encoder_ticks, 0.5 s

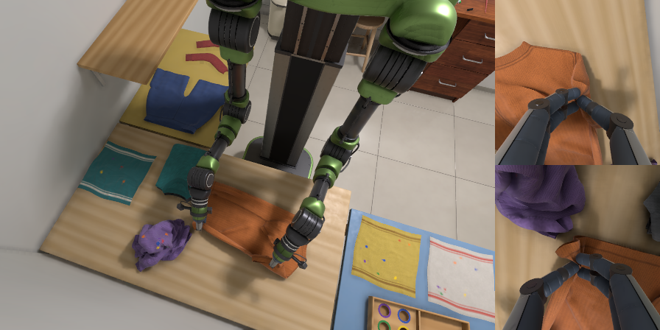R joints 3 -5 106 14 -51 157, 547 -224 41, 22 -2 -98, -94 -26 -21, 0, tips 0 -6 143, 12 6 144, -12 6 144. L joints -11 6 104 11 -59 160, 594 106 96, 22 -2 -97, 86 -46 21, 0, tips 0 8 145, 12 -4 147, -12 -4 147. Torso joints 587. Base. Camera 685 5 1081, -39 -11 -91, -31 95 1
2080,1996,3259,2210,1463,3831,0,0,-6,143,12,6,144,-12,6,144,1924,2112,3235,2178,1378,3869,0,0,8,145,12,-4,147,-12,-4,147,587,0,0,2048

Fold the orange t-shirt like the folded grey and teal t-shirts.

2082,1907,3298,2278,1609,3731,0,0,9,135,12,-5,139,-12,-6,139,1909,1941,3350,2194,1536,3816,0,0,-14,133,12,14,138,-12,13,138,587,0,0,2048
